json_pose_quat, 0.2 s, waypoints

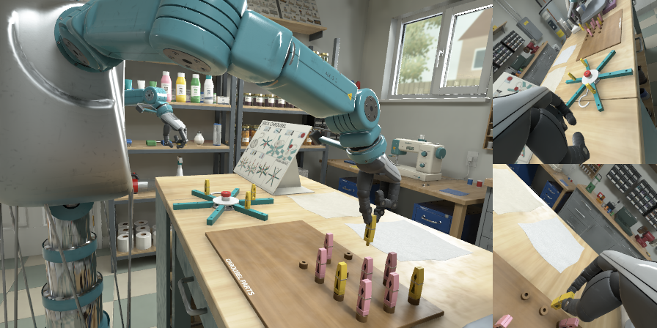R 441 -594 122, -3 1 -100, 96 -26 -3, 0, tips 15 35 124, 17 56 125, 6 44 70. L 377 164 153, 0 0 -100, -50 87 0, 6, tips 17 -31 107, 18 -62 108, 6 -44 74. Base. Camera -95 -855 316, 62 76 -19, 78 -62 5
{"right": {"position": [0.441, -0.594, 0.122], "rotation": [0.011, -0.794, -0.608, 0.010], "gripper": 0.000, "thumb": [0.015, 0.035, 0.124], "index": [0.017, 0.056, 0.125], "middle": [0.006, 0.044, 0.070]}, "left": {"position": [0.377, 0.164, 0.153], "rotation": [0.002, 0.259, -0.966, -0.001], "gripper": 0.006, "thumb": [0.017, -0.031, 0.107], "index": [0.018, -0.062, 0.108], "middle": [0.006, -0.044, 0.074]}, "base": [0.000, 0.000, 0.000]}

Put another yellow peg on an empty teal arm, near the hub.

{"right": {"position": [0.446, -0.559, 0.152], "rotation": [0.012, -0.806, -0.592, 0.010], "thumb": [0.017, 0.050, 0.118], "index": [0.019, 0.042, 0.120], "middle": [0.006, 0.044, 0.067]}, "left": {"gripper": 0.007}}
